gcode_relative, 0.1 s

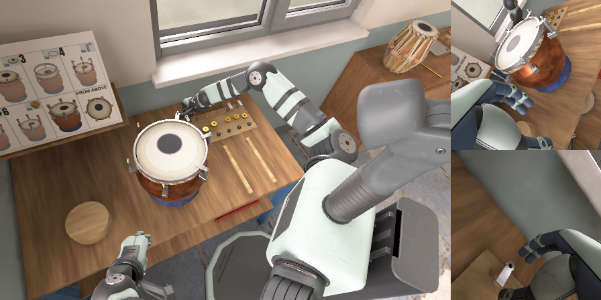R 617 -366 88, 0 1 -100, 79 -62 0, 47, tips 13 10 105, 20 69 105, 5 69 105, -8 34 55. L 397 242 322, -3 -1 -100, -51 86 0, 43, tips 13 -12 105, 20 -67 105, 5 -67 105, -8 -34 55. Base. Camera 246 316 1012, 13 -54 -83, -90 -42 13

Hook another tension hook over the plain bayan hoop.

T1 G91 G1 X1.4 Y-0.2 Z-6.6 A-0.2 B0.0 C-0.3 S42.4
T1 M100 (thumb) -0.1 3.4 0.0
T1 M100 (index) 0.0 -2.6 0.0
T1 M100 (middle) 0.0 -2.6 0.0
T2 G91 G1 X0.0 Y0.0 Z0.0 A0.0 B0.0 C0.0 S43.1
